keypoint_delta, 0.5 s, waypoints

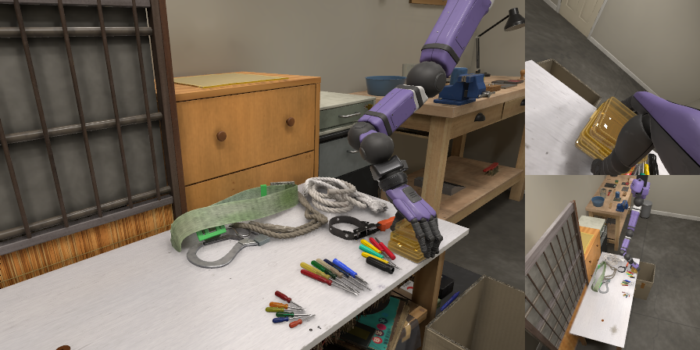R 344 451 771, 0 100 0, 60 0 -80, 81, tips 15 -1 122, 21 95 122, 4 95 123, -13 94 120, -28 95 102. Base. Camera 473, -1 34 94, 100 3 0

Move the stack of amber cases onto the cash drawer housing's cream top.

R500500500510500486490500514t501524499i499485502m500491500r500496499l500496502
